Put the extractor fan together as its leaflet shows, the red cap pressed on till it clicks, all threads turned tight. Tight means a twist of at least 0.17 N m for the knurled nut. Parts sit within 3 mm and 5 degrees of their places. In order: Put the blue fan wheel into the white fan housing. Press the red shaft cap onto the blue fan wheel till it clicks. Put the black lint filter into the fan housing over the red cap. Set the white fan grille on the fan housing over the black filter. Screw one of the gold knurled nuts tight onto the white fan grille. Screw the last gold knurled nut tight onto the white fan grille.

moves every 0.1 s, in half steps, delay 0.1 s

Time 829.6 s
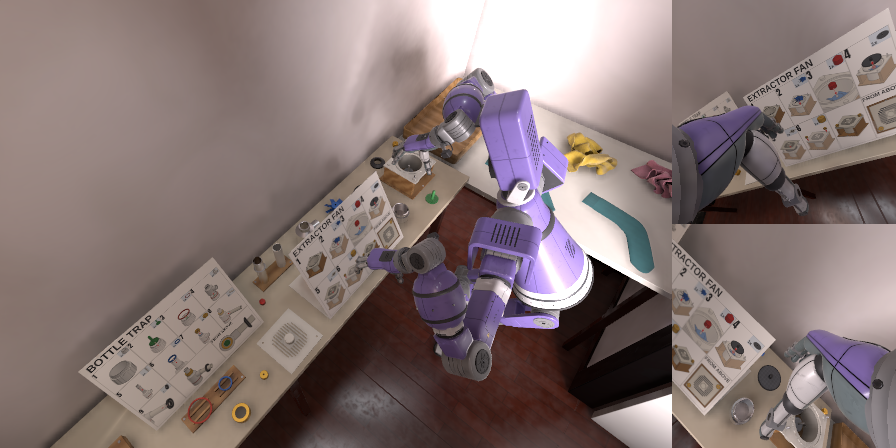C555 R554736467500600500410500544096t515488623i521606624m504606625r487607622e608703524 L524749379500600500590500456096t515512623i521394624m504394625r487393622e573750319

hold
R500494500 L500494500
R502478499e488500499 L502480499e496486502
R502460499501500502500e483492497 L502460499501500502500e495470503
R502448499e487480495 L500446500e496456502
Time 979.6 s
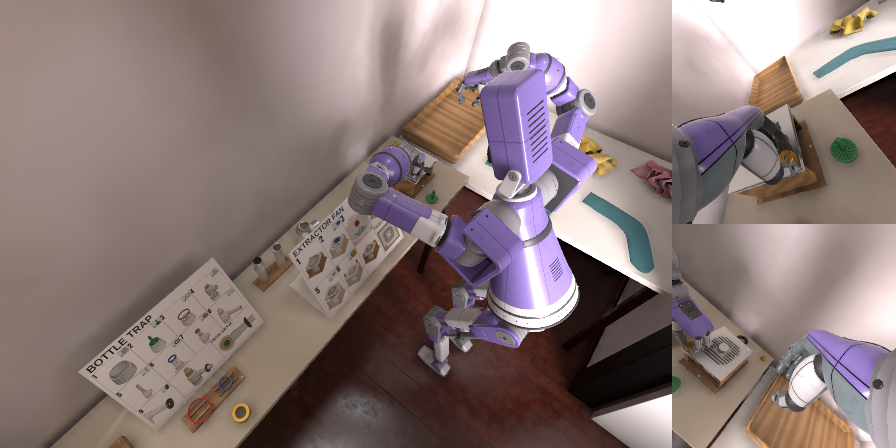C555 R612730539500600500414500551027t515526624i524568625m506567625r490540566e696720517 L567783500500600501451501413015t520470624i524438625m505441624r490457556e515712421

Rt500495500i500505500m501506500 L504500498499500501500t497493498i500504499m500503499
Lt500501500i500499500m500499500
L504496498500502500500i500499500m500498500
L504480498t499501500i500498500m500498500
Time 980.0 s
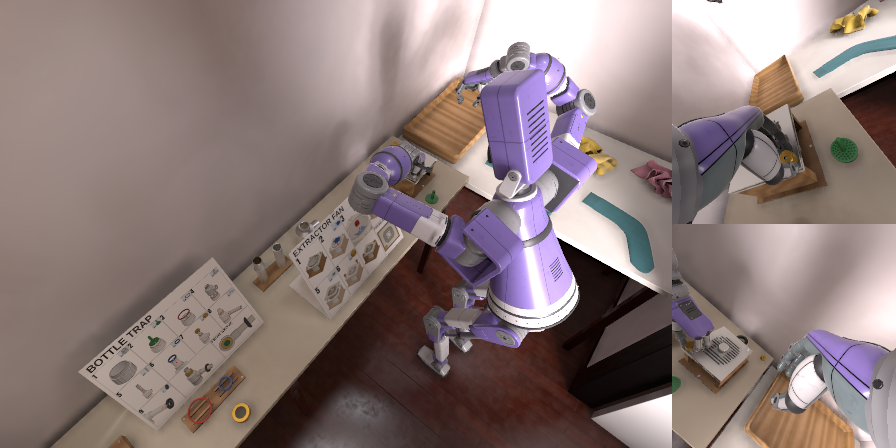C555 R612730539500600500414500551036t515522624i524572625m507573625r490540566e696720517 L567783500500600500451500413017t520471624i524438626m505441625r490457556e515712421

L501460499t500501500i500497500m500498500
L500432500t499505500i500494500m500494500r500501502e501464487
R499502501500502500500 L497412500t497505500i500493500m501492500r500501505e507454487
R492510506500506500500 L500396500t496504500i500495500m501493500r500503506
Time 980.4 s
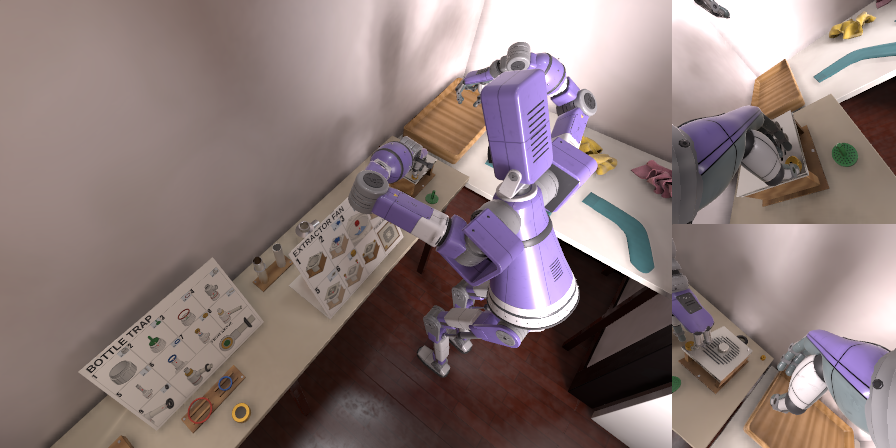C555 R612730539500600500414500551037t515521624i524573625m507573625r490540566e696720517 L568775500500600501450501413023t520474624i524434625m505436625r490457556e515709419

R481522512500514500500 L499390499r500502506
R467536518500522500500 L497388497r500501505
R455546524501528501500 L490390493500496500500t499500500r500500504e509454478
R449556529501534501500 L474398478500488500500e503454459
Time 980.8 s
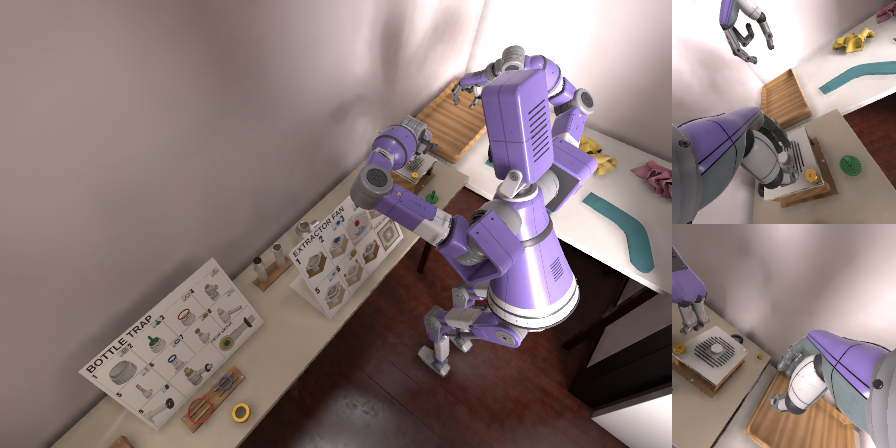C555 R608734541500600500419500559037t515521624i524573625m507573625r490540566e693721518 L568753500500600501450501413033t516477624i524429626m506430625r490460563e516700416

R447560530500536500500 L455412460500482500500m501500500e494464439
R446562531500538500500 L436440443499476499500e485478420
R444564533501538501500 L423464430499470499500e481490406
R444564533501540501500 L414484425499466501500e481502397
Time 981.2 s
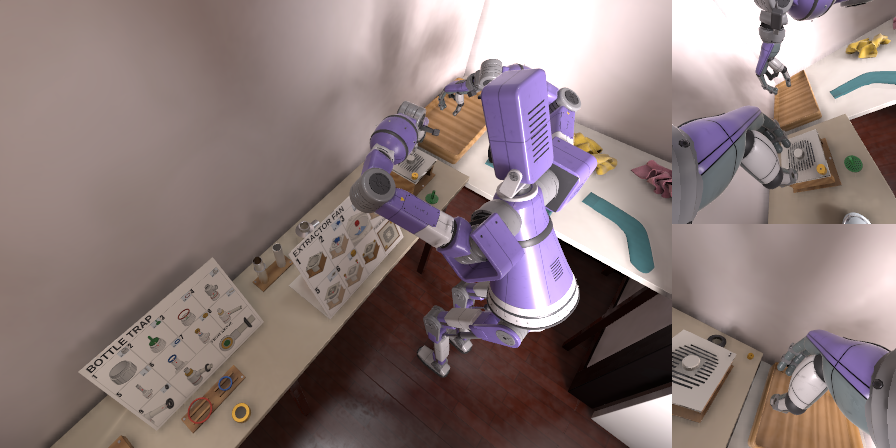C555 R598746547500600499436501577037t515521624i524573625m507573625r490540566e684724523 L559735493500600501461501408033t515477624i524429626m506429625r490460566e515692404

R444562533500538500500 L414492425499466501500e485510399
R444560533501538499500 L417494425499466499500
R444562533503538500500 L417494425499466499500e489536413
R444564533503538500500 L415494423499466501500
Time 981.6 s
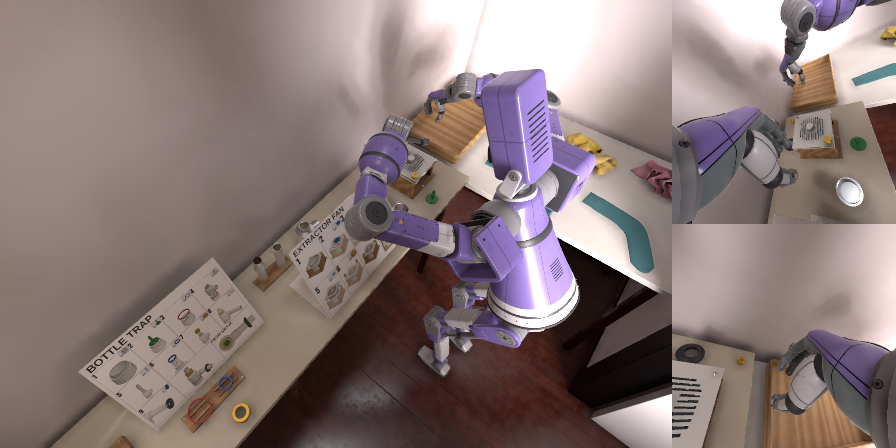C555 R586758554500600499459501591037t515521624i524573625m507573625r490540566e670728527 L542733477500600501484501401033t515477624i524429626m507429625r490460566e512694383

R446562531501538501500 L416496426499466501500
R444562533500538500500 L414494425499466501500e502544425
R444562533500538500500 L414494425499466501500
R444562533503538500500 L416494426497468500500
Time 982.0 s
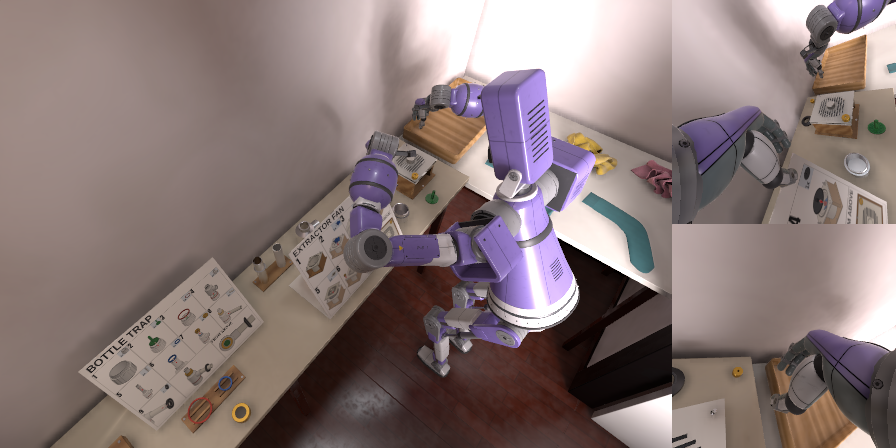C555 R575772561500600499486501599037t515521624i524573625m507573625r490540566e653733528 L524731461500600501509501400033t515477624i524429626m507429625r490460566e511703366

R446562531503538500500 L418494426500468500500
R453560527501534501500 L426494433500470500500
R461556524500528500500e426514477 L432494439499472501500
R476548516500516500500 L449496455499478501500
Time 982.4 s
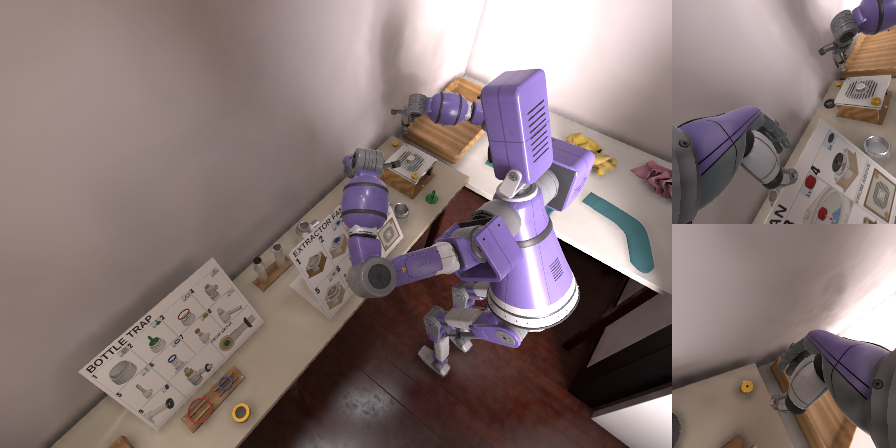C555 R564784567500600500511500599037t515521624i524573625m507573625r490540566e635738525 L508730446500600501531501405033t515477624i524429626m507429625r490460566e514711353

R490538507503506500500 L467498471499486501500
R499524501 L485498486
L496498496
L500500500500500500500
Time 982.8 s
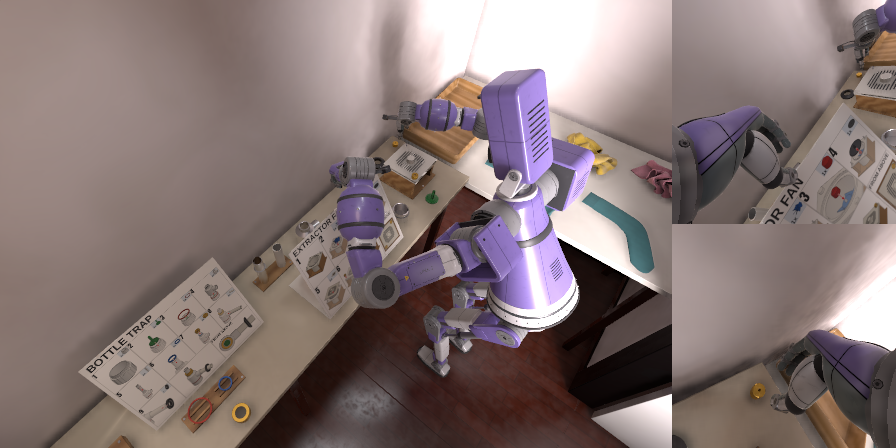C555 R561792569500600500519499598037t515521624i524573625m507573625r490540566e629741522 L500730439500600500541500409033t515477624i524429626m507429625r490460566e515713349

hold
R500502500
R497514500
R490530502
R486546503
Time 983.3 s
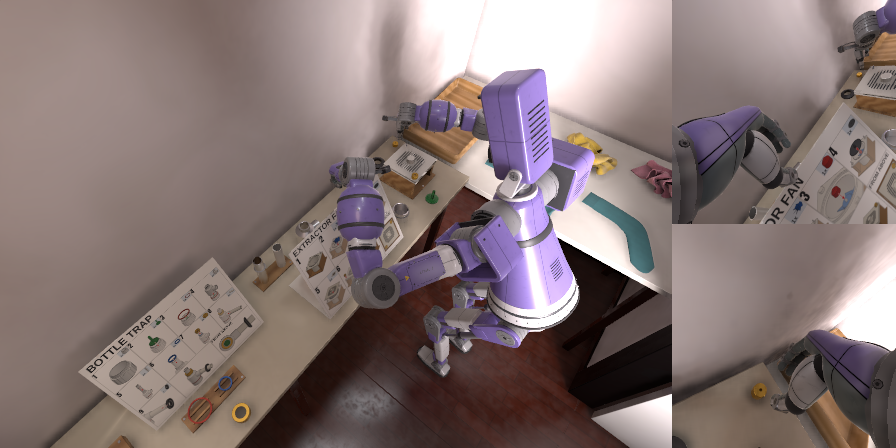C555 R560794569500600501519499598037t515521624i524573625m507573625r490540566e629741522 L500730439500600500541500409033t515477624i524429626m507429625r490460566e515713349

R484550502499500501500
R489546500
R494538500500500500500
R499530501
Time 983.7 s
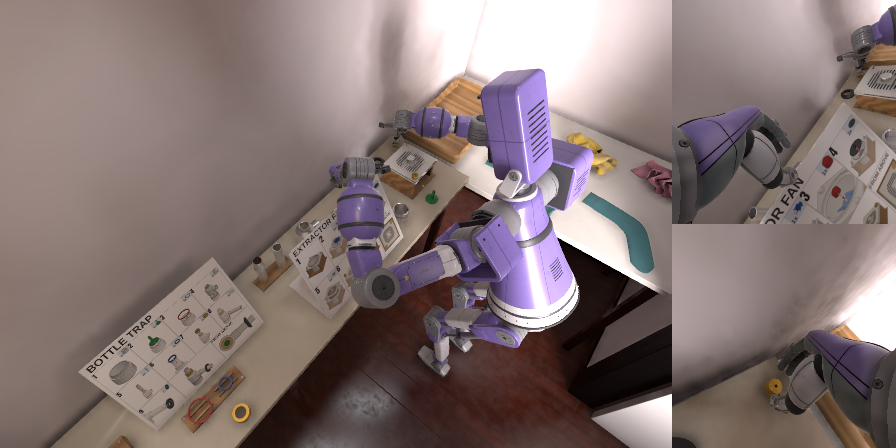C555 R557804569500600500519500598037t515521624i524573625m507573625r490540566e624746519 L500730439500600500541500409033t515477624i524429626m507429625r490460566e515713349

R499522501
R500514500
hold
hold
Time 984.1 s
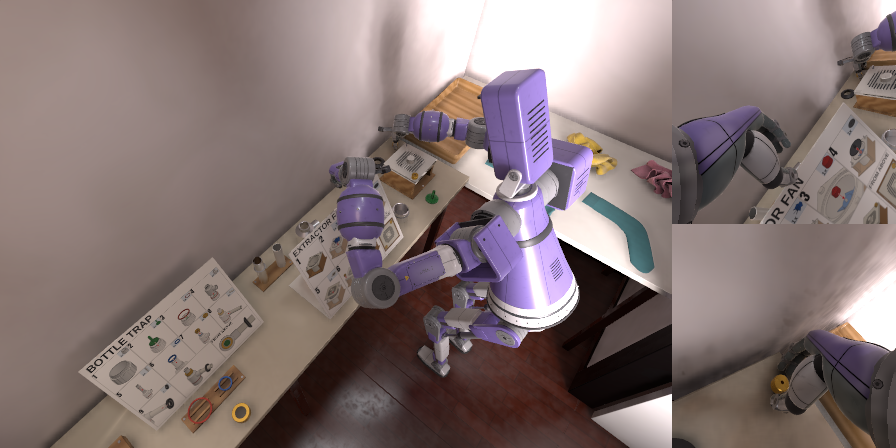C555 R557808569500600500519500598037t515521624i524573625m507573625r490540566e623748518 L500730439500600500541500409033t515477624i524429626m507429625r490460566e515713349

hold
Rt500505500i500495500m500496500
hold
Ri500495500m500496500
Rt500503500i500495500m500496500
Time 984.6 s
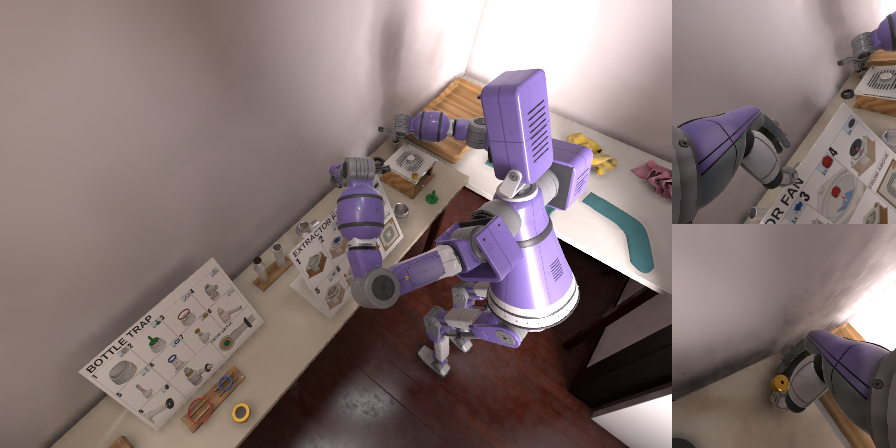C555 R557808569500600500519500598029t515525624i524568625m507570625r490540566e623748518 L500730439500600500541500409033t515477624i524429626m507429625r490460566e515713349

Rt500503500i500495500m500496500
Ri500495500m500496500
Rt500503500i499495500m500496500
Rt500504500i499494500m500496500
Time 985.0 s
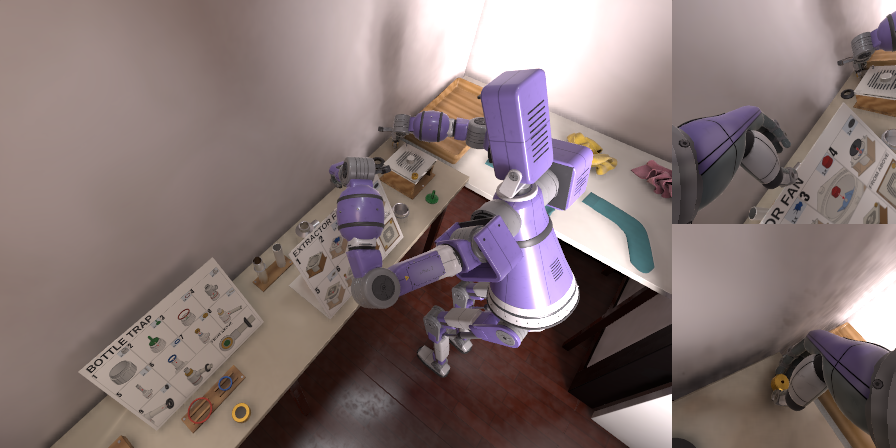C555 R557808569500600500519500598022t515527624i524563626m507565625r490540566e623748518 L500730439500600500541500409033t515477624i524429626m507429625r490460566e515713349

Rt500499500i500499499m500496500
Ri500500499m500496500
Rt501502500i500497499m500501500
Rt501508499i499495500m500500499r500500499
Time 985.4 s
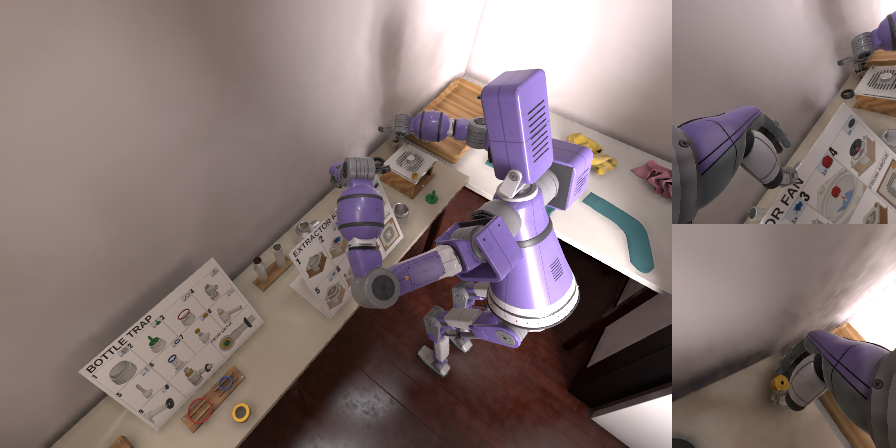C555 R557807570500600500519500598020t515526624i524562625m507561625r490540566e623748518 L500730439500600500541500409033t515477624i524429626m507429625r490460566e515713349

Rt501511498i499494499m500498499r500500497
hold
R500490500i499494498m499497499r500500497
R500470500r500500497
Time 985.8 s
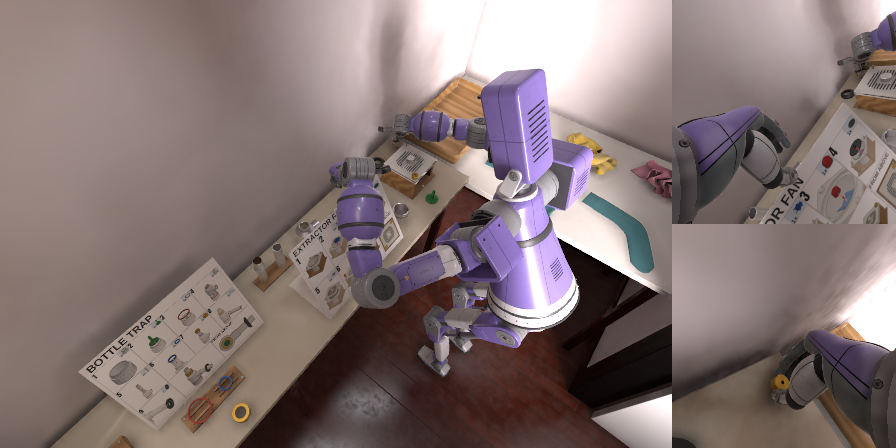C555 R557807569500600500519500598018t514528624i524561626m507562625r490540563e623748518 L500730439500600500541500409033t515477624i524429626m507429625r490460566e515713349

R501440496i499493498r500500497e512468514
R504416487t501510498m500497499r500500497e519458521
R509400476r500500497e523456522
R512396464t502512497i498493498m500496499e526458519
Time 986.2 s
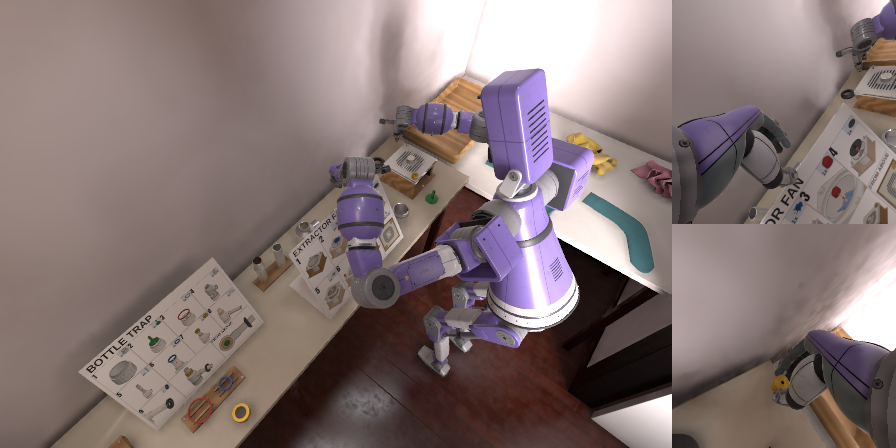C555 R558794568500600501519499598017t514528624i524560626m506561625r490540560e626743520 L500730439500600500541500409033t515477624i524429626m507429625r490460566e515713349

R514390459500496500500i498492498r500501498e527454518
R516392454499488499500t502512497
R514412459499478499500r500501499
R510448469499468499500r500501499
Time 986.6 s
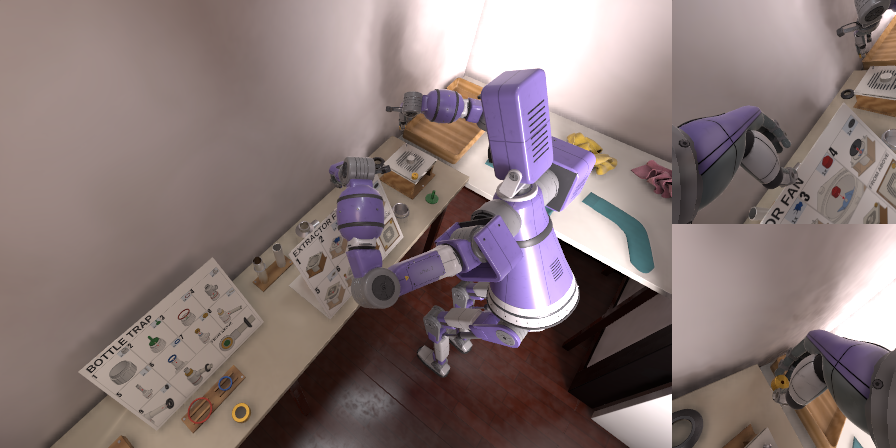C555 R561772559500600501513499599017t514529624i524561626m506561625r490541557e632734524 L500730439500600500541500409033t515477624i524429626m507429625r490460566e515713349

R506476479499460499500
R505494483497458500500
R505500486497458500500i499491497r499501499
R504502487500460500500
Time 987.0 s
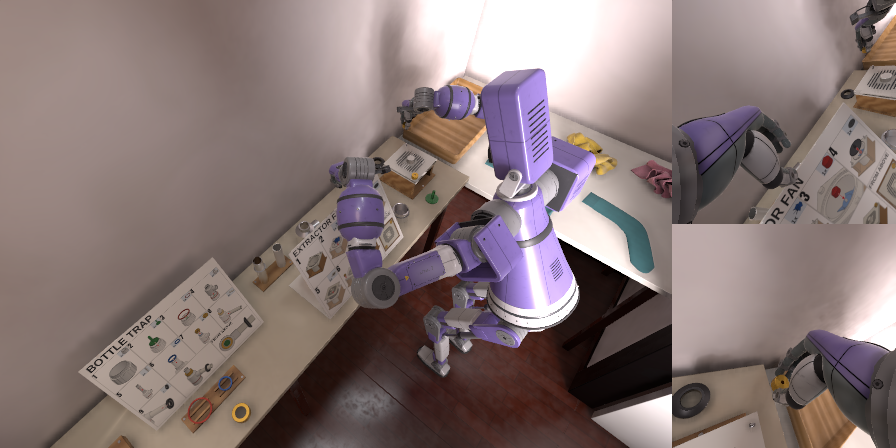C555 R562768555500600500485500599017t514529624i524560626m506561625r490542556e640732527 L500730439500600500541500409033t515477624i524429626m507429625r490460566e516713349

R502502489500460500500e538498506
R502504489500458500500e537498504
R505502489500458500500e538500503
R504502487499460501500e534504502
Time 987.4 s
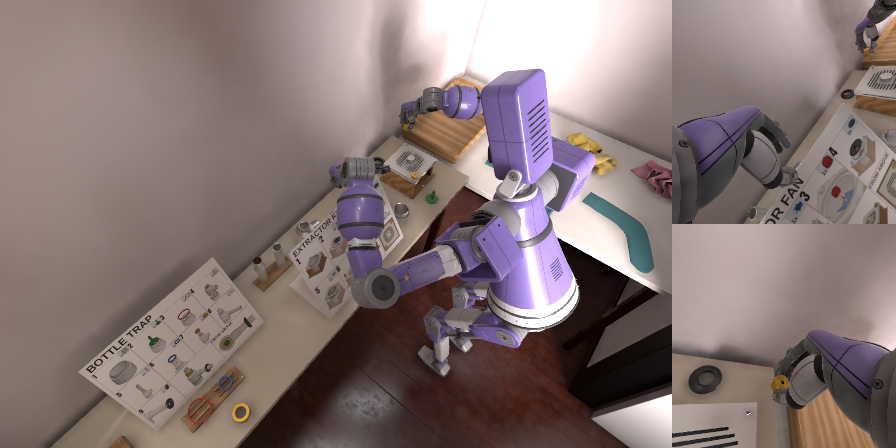C555 R563768552500600501457500590017t514529624i525560626m506561625r489543556e648732528 L500730439500600500541500409033t515477624i524429626m507429625r490460566e515713349

R504504487499460501500e534502502
R504504487500460500500
R505502489500460500500
R505502489499460499500
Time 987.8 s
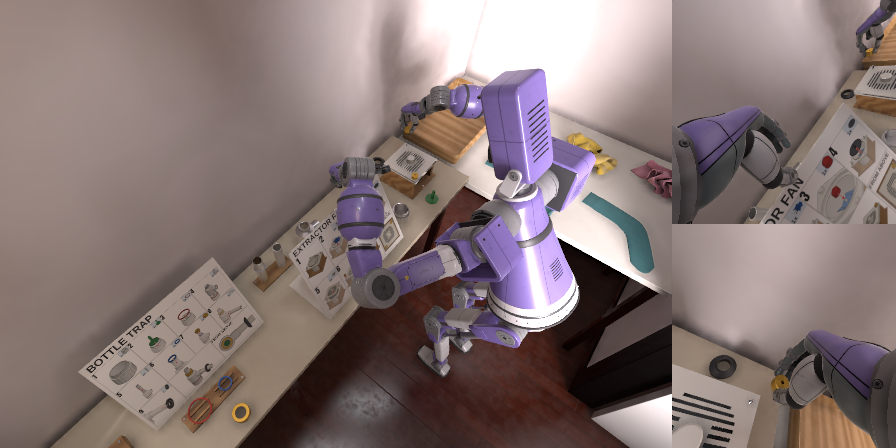C555 R564769550500600501433499575017t514529624i525560626m506561625r489543556e655733528 L500730439500600500541500409033t515477624i524429626m507429625r490460566e515713349

R502502489499460501500
R502502489499460501500
R504508490500462500500
R504514490500466500500
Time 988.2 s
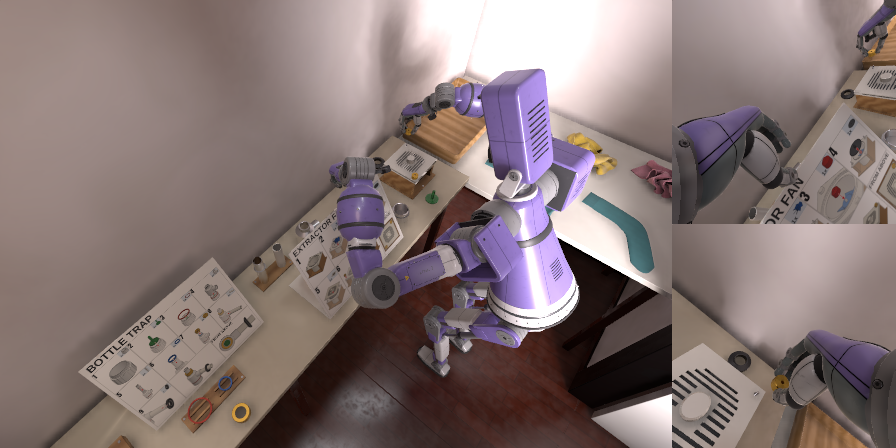C555 R564770547500600500415500552017t514529624i525560626m506561625r489543556e659734528 L500730439500600500541500409033t515477624i524429626m507429625r490460566e515713349

R504524493500476500500
R501532496500488500500
R500530500
R500516500
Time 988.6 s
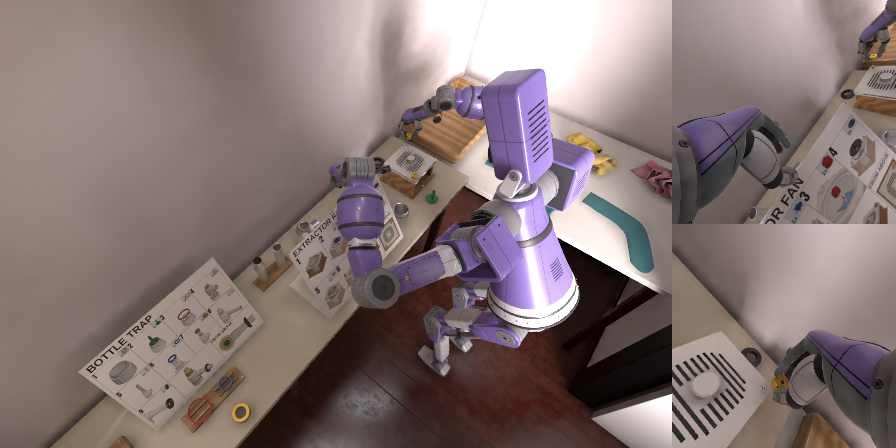C555 R565775546500600500408500539017t514529624i525560626m506561625r489543556e661736527 L500730439500600500541500409033t515477624i524429626m507429625r490460566e515713349

hold
hold
Rt503512497i497491496
Re500482503
